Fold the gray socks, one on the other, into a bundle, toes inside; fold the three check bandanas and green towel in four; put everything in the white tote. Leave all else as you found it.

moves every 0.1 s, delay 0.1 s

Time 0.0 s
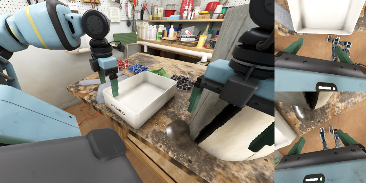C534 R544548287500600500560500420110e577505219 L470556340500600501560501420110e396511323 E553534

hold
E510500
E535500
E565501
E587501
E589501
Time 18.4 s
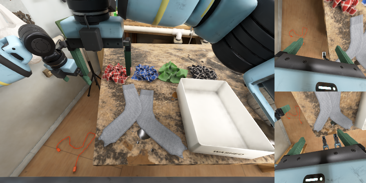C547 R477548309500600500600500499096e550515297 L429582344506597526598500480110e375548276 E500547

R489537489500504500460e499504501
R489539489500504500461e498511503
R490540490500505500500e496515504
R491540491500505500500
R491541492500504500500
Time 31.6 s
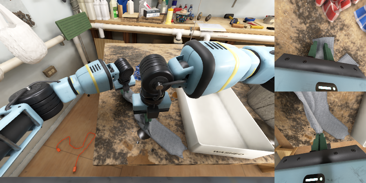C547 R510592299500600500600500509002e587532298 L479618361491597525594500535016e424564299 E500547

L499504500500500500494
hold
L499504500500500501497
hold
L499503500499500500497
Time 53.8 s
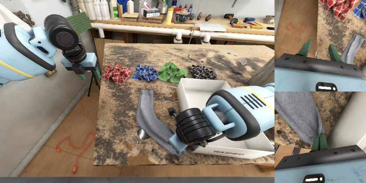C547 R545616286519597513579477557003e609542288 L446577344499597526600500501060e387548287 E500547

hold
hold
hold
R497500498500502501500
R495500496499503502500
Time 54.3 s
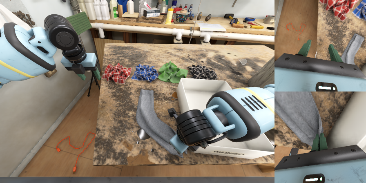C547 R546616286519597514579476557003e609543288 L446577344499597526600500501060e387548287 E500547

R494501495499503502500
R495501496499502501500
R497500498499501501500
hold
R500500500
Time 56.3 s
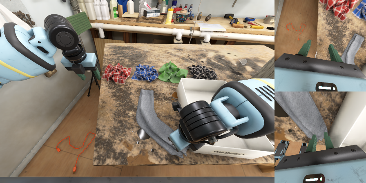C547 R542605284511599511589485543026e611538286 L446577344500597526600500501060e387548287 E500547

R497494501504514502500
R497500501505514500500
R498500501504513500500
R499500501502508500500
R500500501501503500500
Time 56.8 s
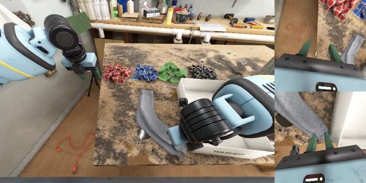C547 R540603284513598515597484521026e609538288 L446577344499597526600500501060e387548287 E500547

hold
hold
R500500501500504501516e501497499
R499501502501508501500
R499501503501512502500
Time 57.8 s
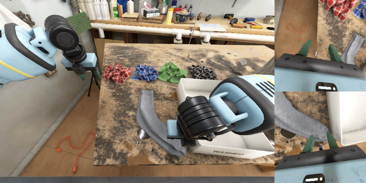C547 R540604287513598514598489486042e609539288 L446577344499597526600500501060e387548287 E500547

R500502502501516502500
R500502501502515502500
R500502501502515502500e501500500
R500502500502515502500
R500501500503515501500
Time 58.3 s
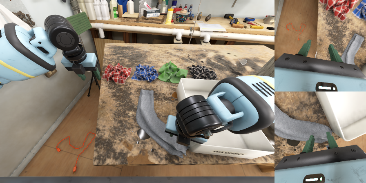C547 R540605287514598513591493458042e609540288 L446577344499597526600500501060e387548287 E500547

R500501500504515499500
R501501500505515498500
R501502499505515498500
R502502498504515498500
R502502498504515498500
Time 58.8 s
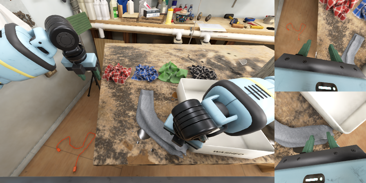C547 R541606287521596517575495434042e605542291 L446577344499597526600500501060e387548287 E500547

R502503498505515498500
R502504498505514498500e491502505
R502506497504513499500e492503504
R502508497504512499500e494505504
R503515497502507499500e496510502
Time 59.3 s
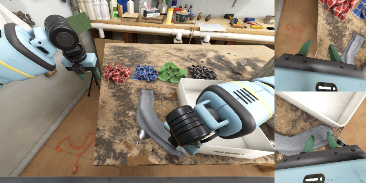C547 R542609286528594518555500417042e601543293 L446577344499597526600500501060e387548287 E500547

R503519497
R502514498
hold
hold
hold
R500502500
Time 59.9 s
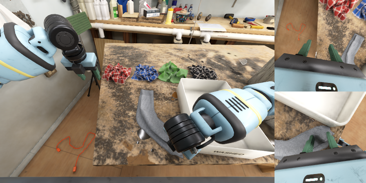C547 R543614285529594518554500416042e601547293 L446577344500597526600500501060e387548287 E500547

R500504500
R500505500
R499506501501501500500
R499506501
R500506500500500500500
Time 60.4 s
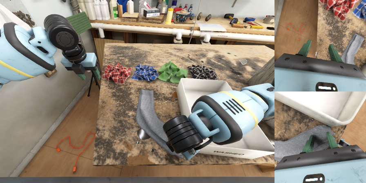C547 R542617285529594519553500415042e600549293 L446577344499597526600500501060e387548287 E500547

R500505500
R500505500
R500506500
R500500500
hold
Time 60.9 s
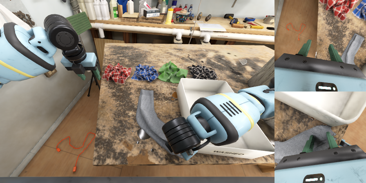C547 R542618285529594518553500416042e600550293 L446577344500597526600500501060e387548287 E500547

hold
hold
hold
hold
R500500500500500500492
R500501500
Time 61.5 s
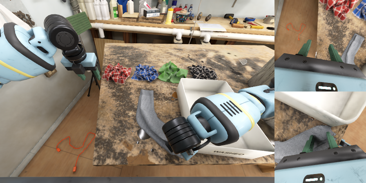C547 R542618285529594518553500416035e600550293 L446577344499597526600500501060e387548287 E500547

R501502500500500500492
R501503500
R500502500500500500492
R500503500
R500503500500500500492
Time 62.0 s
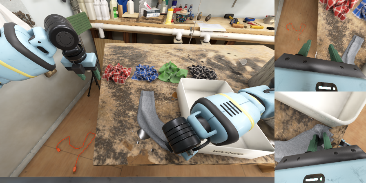C547 R542618285529594519554500416020e600550293 L446577344499597526600500501060e387548287 E500547

hold
R501503500500500500495
hold
R501503500500500500497
hold
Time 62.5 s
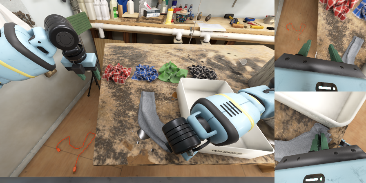C547 R542618285529594519553501415005e600550293 L446577344500597526600500501060e387548287 E500547

hold
hold
R500503500499500500497
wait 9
R500496501499500500500
R500491501497501501500
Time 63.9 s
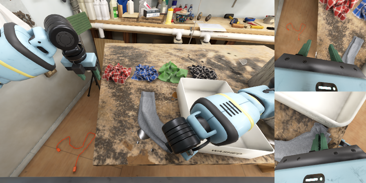C547 R542618285529594518554500416005e600550293 L446577344499597526600500501060e387548287 E500547

R499486502496501501500
R498482503496501501500
R497481505495502500500
R496483505493502500500
R494485506491502500500
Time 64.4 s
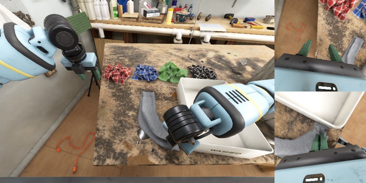C547 R542611286528595511552495415005e602545293 L446576344499597526600500501060e387548287 E500547

R493486508490502500500
R491487510490502499500
R489487512490502499500
R488489513489502500500
R488491513489502500500e486490506
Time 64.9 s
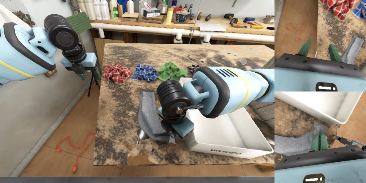C547 R537602292529595491548477415005e597542295 L446577344499597526600500501060e387548287 E500547

R489494513489502499500e485486506
R489496513490502499500e484492506
R489500513490502499500e484501506
R490504513489501499500e480501507
R490505513489501499500e478499507
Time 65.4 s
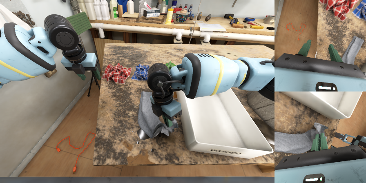C547 R531600299529591471545460420005e588539298 L446577344499597526600500501060e387548287 E500547

R489506513489502499500e476501507
R489507513489502498500e476502506
R490507513489502498500e475501505
R491508512489502498500e472501505
R492509511490502498500e473502504
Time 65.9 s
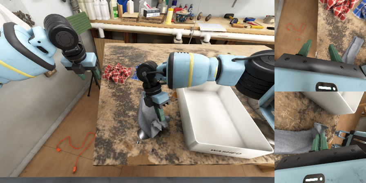C547 R525604306531582451541442429005e575539301 L446576344499597526600500501060e387547287 E500547

R493511510490501497500e471504503
R493512510491501495500e467507502
R493513510492502495500e468514501
R494514509492502495500
R496513506494501496500
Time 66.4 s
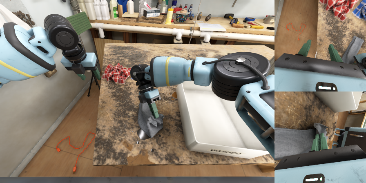C547 R521610312534570437534428439004e558546302 L446577344499597526600500501060e388548287 E500547

R498510504496500497500
R499505502498500499500
hold
hold
hold
hold
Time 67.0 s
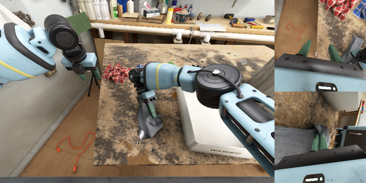C547 R520613313536565433531424443004e554550302 L446577344499597526600500501060e387548287 E500547

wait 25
R497501502500502500500
R494501504501503500500
R493502504501503500500
R493502504501503500500
R493502504501503500500
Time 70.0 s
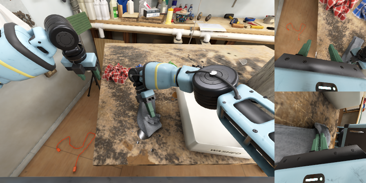C547 R518614314533566432529425441004e551551301 L446577344499597526600500501060e387548287 E500547

R493501503501503500500
R496501502501502500500
hold
hold
hold
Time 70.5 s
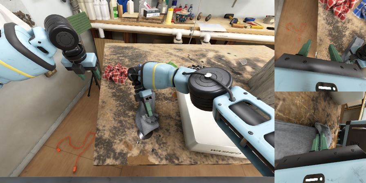C547 R516614316531567432527425439004e549552301 L446577344499597526600500501060e387548287 E500547

R499498502500500500530
R498497503
R498497504500500501500
R499497503
R499498502
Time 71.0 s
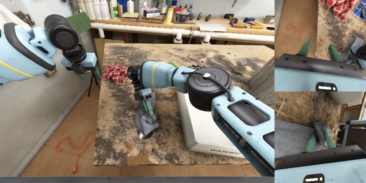C547 R515613317530567432528426439034e548551301 L446577344499597526600500501060e387548287 E500547

hold
hold
hold
R497492508502499501500
R494484516505497502500
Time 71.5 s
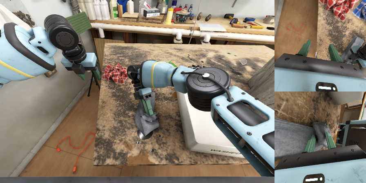C547 R514612318530568433528426438034e547551300 L446577344499597526600500501060e387548287 E500547

R492477520508495504500
R493474519509494505500
R498474513509493505500
R502478506509491506500
R507480502508490507500
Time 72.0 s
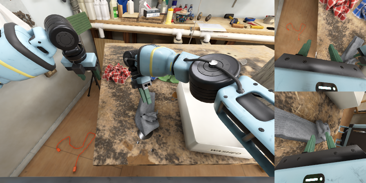C547 R512599326531580449542440432034e549539301 L446577344500597526600500501060e387548287 E500547

R510480500507489507500
R513481499507489507500
R515481499507490507500e532473497
R518483499507490507500
R520484499507490506500
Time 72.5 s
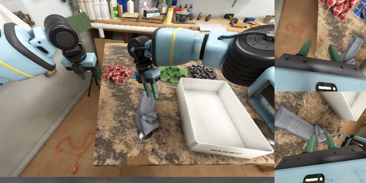C547 R520589326528590466563456436034e566525300 L446577344500597526600500501060e387548287 E500547

R520486498508490506500
R520488497508489507500
R521489497507489507500
R521490497506489507500
R522492496505489507500
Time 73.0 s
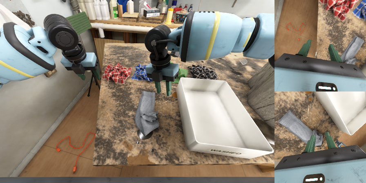C547 R531582325521597485579474445034e586518295 L446576344500597526600500501060e387547287 E500547

R523492495503488506500
R526493493503488506500
R528494492503488507500e537498481
R530494491502488507500
R531495489502488507500
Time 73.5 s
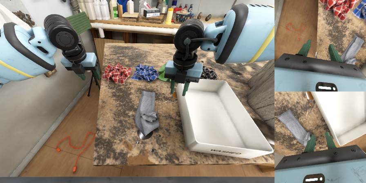C547 R545579321511599494592488464034e606517285 L446577344500597526600500501060e387548287 E500547

R533497488503488507500
R533497488503488507500
R528498490502490505500
R520499493501493503500
R510499496500496502500
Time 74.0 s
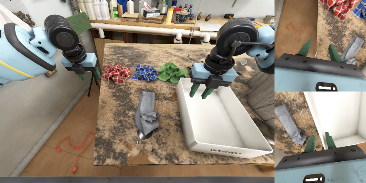C547 R560578315501600500598499482034e624522272 L446577344500597526600500501060e387548287 E500547

R503500499
hold
hold
L507500501500504500493
L514500502500508500500
L520501502501511499493
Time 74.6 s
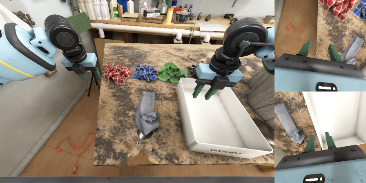C547 R561578315500600500599500483034e625523271 L448577345501597526600500497053e389548288 E500547

L524502503501514499500
L525503503501515499495
L525503503501515499500
L525504503501515499500
L525504503501515499500
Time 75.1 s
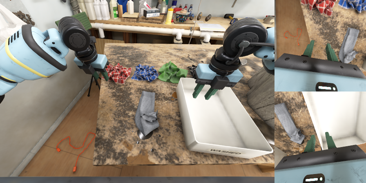C547 R561578315500600500599500483034e625523271 L461578346509596526596499471041e396549292 E500547

L524505503501515499500
L524506503501515499500
L524507503501515499500
L523507503501515499500
L523508502501515499500
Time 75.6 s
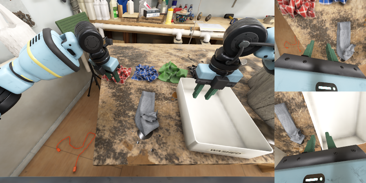C547 R561578315500600500599500483034e625523271 L474581348517596524584498446041e403552295 E500547

L523508502501515500500e514501506
L522508503501515500500e513501505
L522508503502515499500e513503505
Re500497499 L522510502501515499500
L521511502501515499500
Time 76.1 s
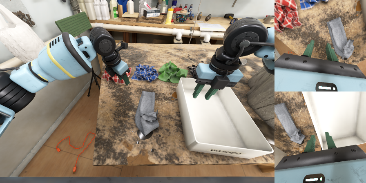C547 R561577315500600500599500483034e625522271 L486585349524595520565499424041e411553298 E500547

L522510502501515499500
L521512502501515499500
L521511502501515499500
L520512502501515499500
L520512502501515499500
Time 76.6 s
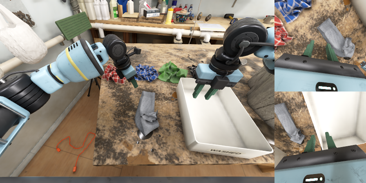C547 R561578315500600500599500483034e625522271 L497592350530594513541499409041e420556300 E500547

L520512502501514499500
L520514502501514499500
L519516502501515499500
L519519502500515499500
L518522502500515499500
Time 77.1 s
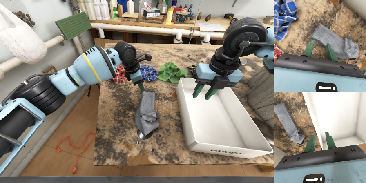C547 R561578315500600500599500483034e625522271 L508600351535594505514500401041e431560301 E500547

L518525501500515498500
L517526501501514498500
L514521502501512499500
L510515501500509500500
L505507500500504500500
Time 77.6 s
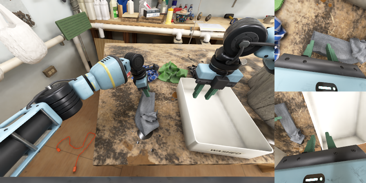C547 R561578315500600500599500483034e625522271 L517612352537593496489500401041e443564300 E500547

hold
hold
hold
hold
L500501501
L500504501
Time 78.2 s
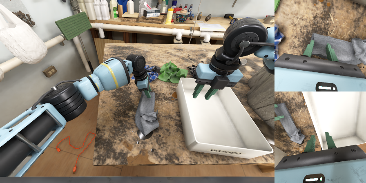C547 R561578315500600500599500483034e625522271 L517613352537593495487500401041e444564300 E500547

L501506501
L501506501
L500505501
L500506500
L500506500
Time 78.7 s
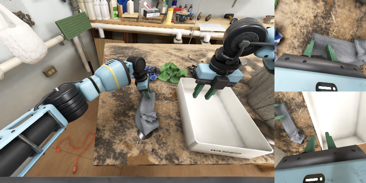C547 R561578315500600500599500483034e625522271 L518616353537593495487500401041e445565299 E500547

L501506501
L501506501500500499500
L500500500500500500500
hold
hold
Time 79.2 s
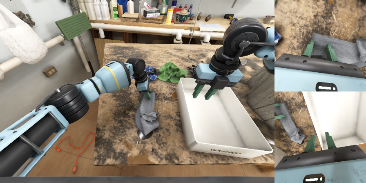C547 R561578315500600500599500483034e625522271 L518617353537593495487500401041e445566299 E500547

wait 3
L500501500500500500492
L500502500
L500503500
L500503500
L500504500
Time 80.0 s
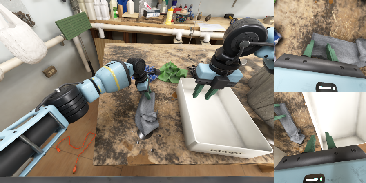C547 R561577315500600500599500483034e625522271 L518617353537593495487500401040e445566299 E500547

L500504500500500500492
hold
L499505500499500500492
hold
L499504499500500500492
